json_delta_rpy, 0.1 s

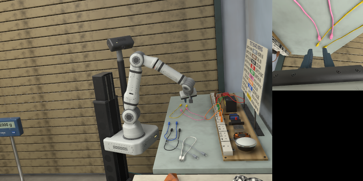R 388 261 915, -32 63 -71, -83 -55 -11, 26. Base. Camera 1146 -1566 1534, -53 81 -25, 85 51 -12

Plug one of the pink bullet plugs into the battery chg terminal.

{"arm": {"position": {"x": -2.9, "y": 5.0, "z": -11.7}, "rotation": {"roll": -0.7, "pitch": 1.6, "yaw": 0.0}}}
